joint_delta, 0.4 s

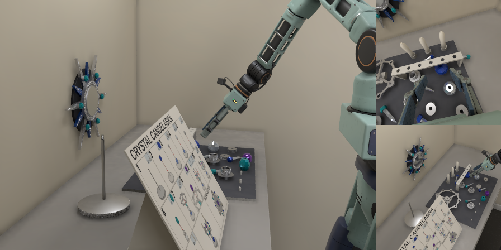R joints 69 56 19 97 63 21 -121, 499 -406 897, 63 4 -78, 4 -100 -2, 70. Torso joints 444. Base. Camera 337 1082 1268, 15 -96 -23, -99 -16 2

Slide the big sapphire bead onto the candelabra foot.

R511543513462500494471500 B500500500
